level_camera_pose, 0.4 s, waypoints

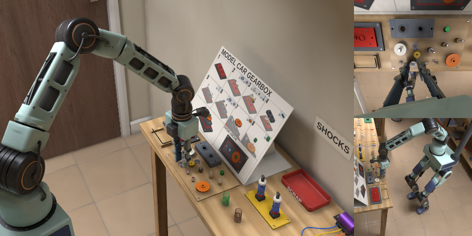R 6 1070 1129, 0 100 0, 66 0 -75, 26. Base. Camera 1104, -1 62 78, 100 1 0
R501767532500600500566500425026 B500500500

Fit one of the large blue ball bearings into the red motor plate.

R501768532500600500566500425026
